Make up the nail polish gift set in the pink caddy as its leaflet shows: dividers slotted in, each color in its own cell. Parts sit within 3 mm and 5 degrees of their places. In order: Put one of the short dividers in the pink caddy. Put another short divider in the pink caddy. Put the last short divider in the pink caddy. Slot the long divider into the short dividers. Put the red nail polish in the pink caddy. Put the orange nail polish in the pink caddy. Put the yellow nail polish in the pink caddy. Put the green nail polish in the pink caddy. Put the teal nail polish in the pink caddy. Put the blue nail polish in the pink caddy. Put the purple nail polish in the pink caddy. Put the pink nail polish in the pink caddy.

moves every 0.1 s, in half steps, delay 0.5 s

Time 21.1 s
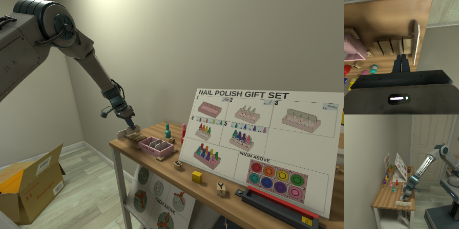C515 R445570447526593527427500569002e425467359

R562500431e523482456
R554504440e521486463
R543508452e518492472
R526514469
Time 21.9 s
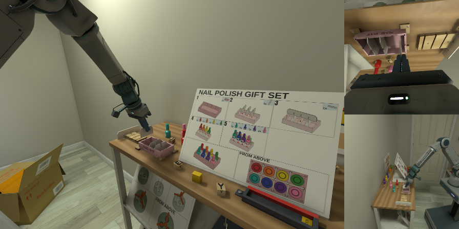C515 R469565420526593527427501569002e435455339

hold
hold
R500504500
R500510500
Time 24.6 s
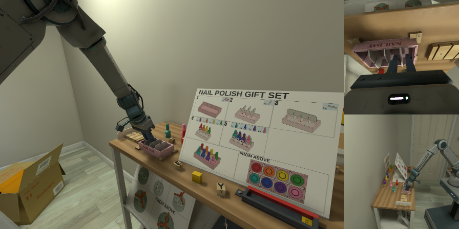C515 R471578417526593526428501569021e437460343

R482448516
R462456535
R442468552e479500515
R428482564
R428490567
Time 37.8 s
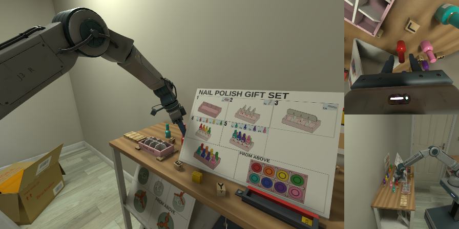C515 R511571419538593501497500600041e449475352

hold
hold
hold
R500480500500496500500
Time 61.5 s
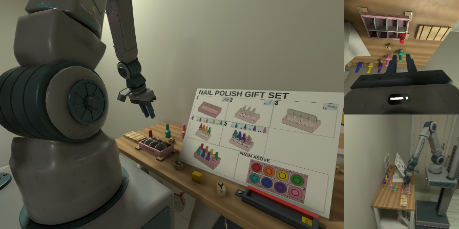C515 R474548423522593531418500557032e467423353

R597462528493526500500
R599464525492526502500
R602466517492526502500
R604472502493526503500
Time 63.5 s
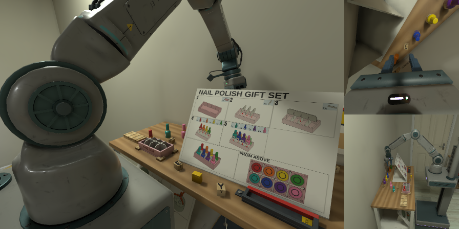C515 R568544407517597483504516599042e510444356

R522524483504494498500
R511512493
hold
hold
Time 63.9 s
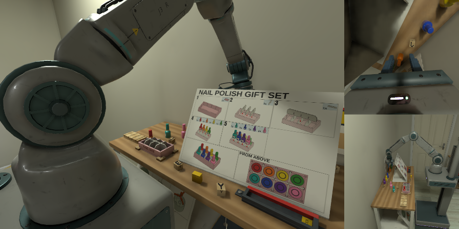C515 R576555400518597483509515598042e517449355

hold
R511508493503494499500
R522518487504486498500
R529520482507482497500
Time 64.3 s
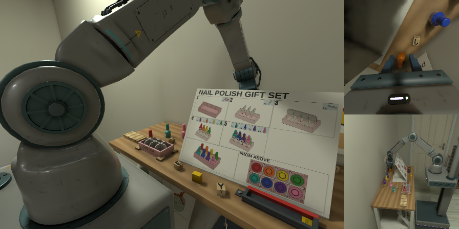C515 R581562396520597487507512599042e520451354

R527516486508480498500
R528514489507478500500
R528512491507476500500
R529512494507478500500
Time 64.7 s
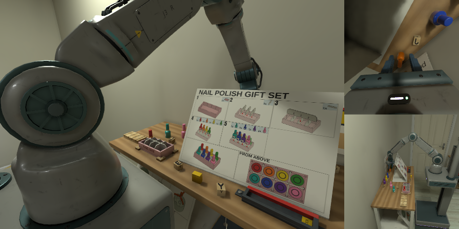C515 R583563394522597489502511599042e521452352

R526512495507478500500
R523510497504480500500
R522508499504484500500
R518508501504488500500
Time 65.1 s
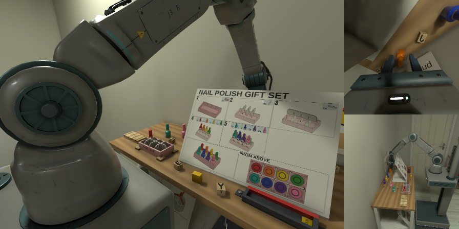C515 R589566392523597497488506599042e525453348

R516506500503490502500
R509504501502494501500
R503502499
hold
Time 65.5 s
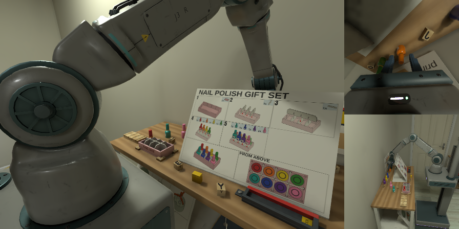C515 R594569391523597505473502596042e530456342

R500498500500500500460
R501500498500500500460
R500500500500500500466
hold
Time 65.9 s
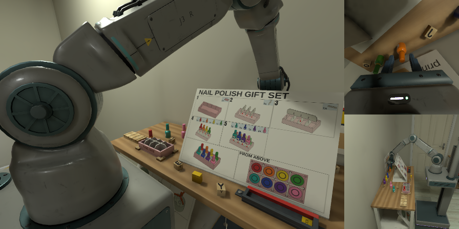C515 R597570391522597508467500594042e533459339

hold
hold
R498494499499504497500
R495486501499512497500
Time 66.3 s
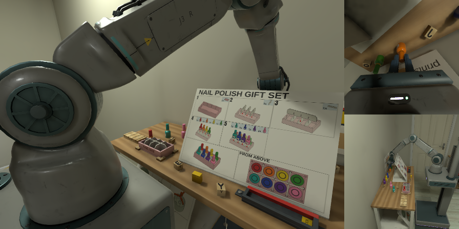C515 R597570391522597508467500594015e533459339

R485482502498522496500
R474482505493530496500
R463480508490534497500
R453478512488534500500e464482541
R447474515488534504500
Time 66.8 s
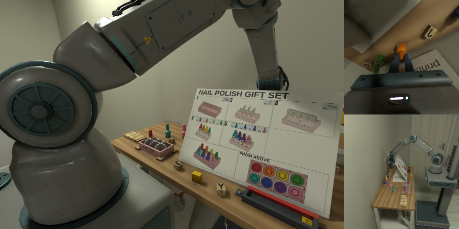C515 R596569391523597507469500595014e532458340

R444466520487532506500
R447456526490522505500
R449452530491512507500
R455448532494504506500
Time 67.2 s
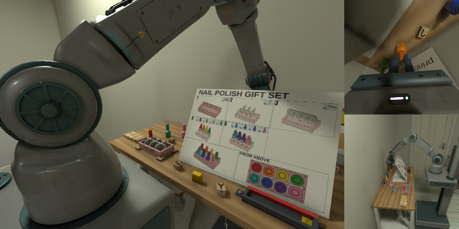C515 R590565393526596497491506599014e525453347

R459448534497498505500
R461448535498492503500
R462448536499490502500
R459448538501486503500
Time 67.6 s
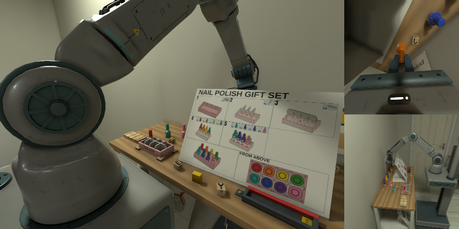C515 R579557397521597484510514599014e518450354

R453448544502480501500
R441448548503474499500
R431452552504470498500
R420460555508470495500
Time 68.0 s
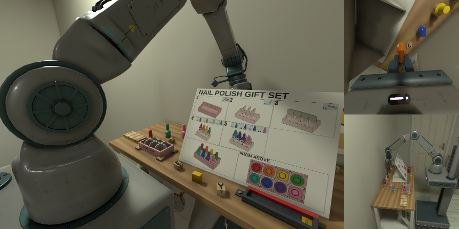C515 R570546405518597482507517598014e512445356

R414468554509468496500e461470488
R407478549508468498500e464474490
R406488544507470497500e464478495
R400500538505472499500
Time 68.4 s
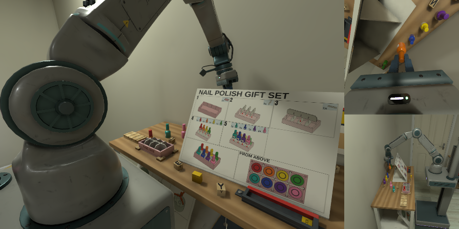C515 R559535415521597487491515598014e505440356

R397508527504474500500
R400520512504474500500
R402530497504474500500
R404538482506474501500
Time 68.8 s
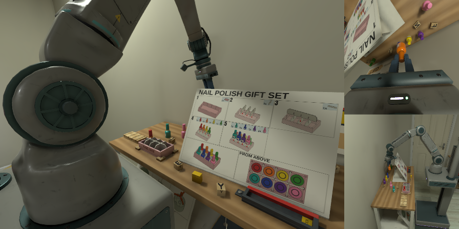C515 R540529426525597498469510594014e496433354

R408542471506474501500
R410546463505474503500
R411548461502476504500
R412548464502476504500
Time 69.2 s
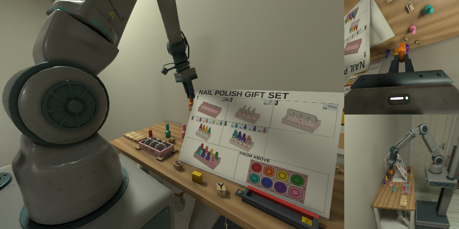C515 R519532431526596507450507587014e488429354

R416546466500476504500
R427544470500476504500
R441540478498478503500
R462534486498480503500
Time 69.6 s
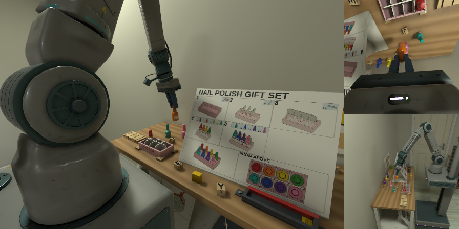C515 R499541424522596516435503576014e481425351

R481524493498486503500
R495514497498492503500
hold
R500500500
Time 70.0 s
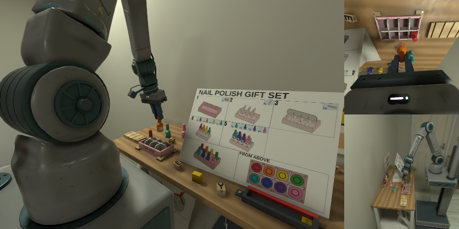C515 R480552417516597519421501561014e475425353

hold
hold
hold
R500504500
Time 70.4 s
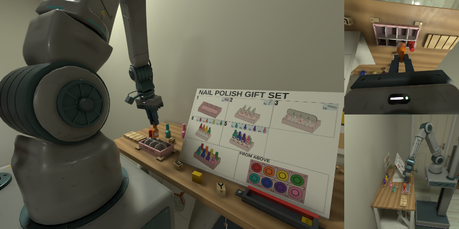C515 R478556416513597519417500555014e476426355

R500508500
R500512500e503506511
R500516500e502508513
R500520500501500498500e497510517
R500522500e494510517
R500526500e491512523
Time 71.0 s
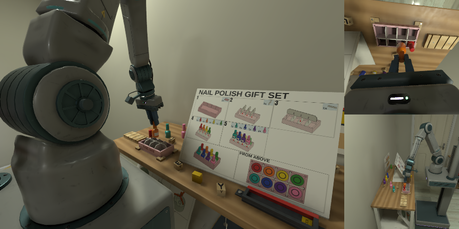C515 R478556416513597519417500555014e476426356

R501530498
R500530500
R500526500
R500520500
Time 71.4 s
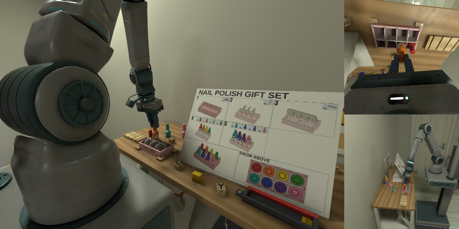C515 R478560416513597519417500555014e476428358

R500512500
R500506500
hold
hold
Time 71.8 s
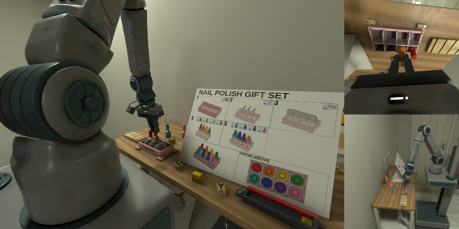C515 R478566416513597519417500555014e474431364

R500502500500500500510
R500502500500500500509
hold
hold
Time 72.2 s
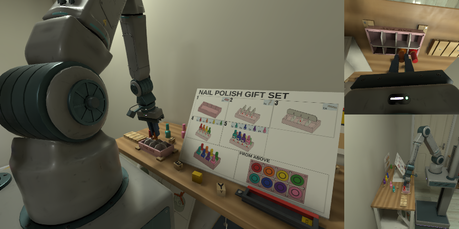C515 R478569416514597519417501555014e472433367

hold
hold
R501478498
R503458499500502500500
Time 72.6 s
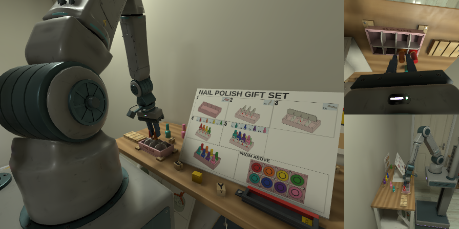C515 R478569416514597519417501555023e472433367

R511452502503508499500
R522460511507516497500
R545474522508524495500
R570488530506530494518
R591496538506534494500
R599498545504536493500
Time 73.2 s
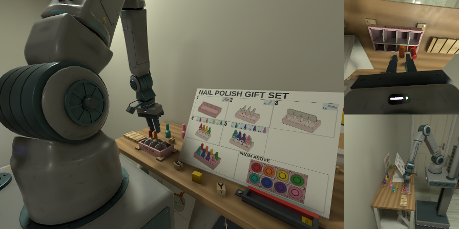C515 R479562416514597520418500558023e474429361

R603500546503538495500
R603502543500538496500e545534529
R603504538499536497500
R601506535499534497500
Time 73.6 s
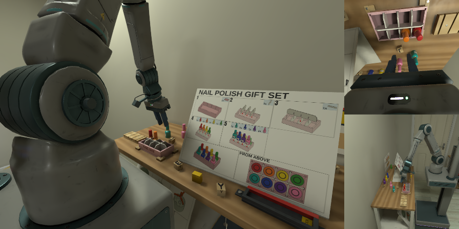C515 R490559422521595521430500571041e474429360

R590510521501528498500
R575510510501522498500
R556508503501516498500
R538506499501510498500
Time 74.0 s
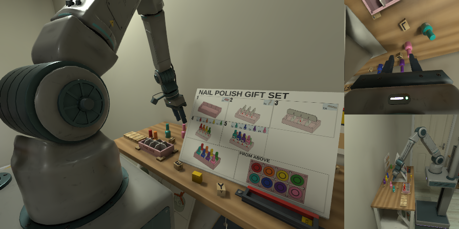C515 R512559431530594515452502588041e482435366

R517502499
hold
hold
hold
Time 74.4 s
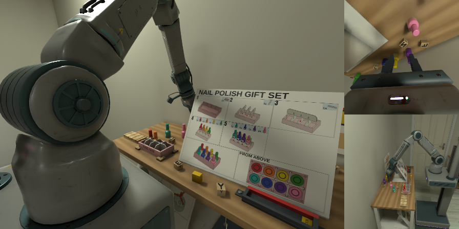C515 R530561435533594508470502596041e491443371

R517504499500504500500
R535506496502508501500
R545508494502510501500
R547508496502512501500
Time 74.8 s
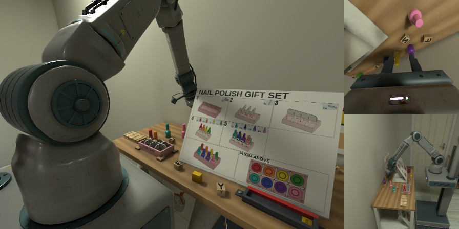C515 R533561435534594508473502596041e492444371

R544514496500512500500
R543520495500510500500
R534524497501508498500
R526524499501506498500
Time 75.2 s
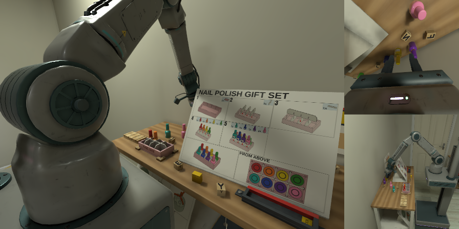C515 R538562434534594507477501597041e494445372

R518522501500506500500
R513520501502504501500
R509512501
R503504499
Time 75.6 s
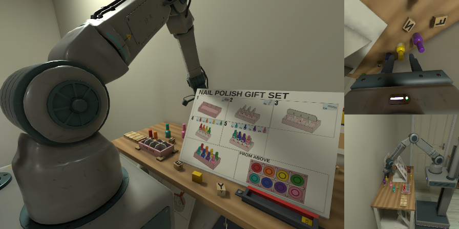C515 R547566433534594504485501599041e499450373

hold
R498498499500500500460
R500500500500500500460
R500500500500500500475
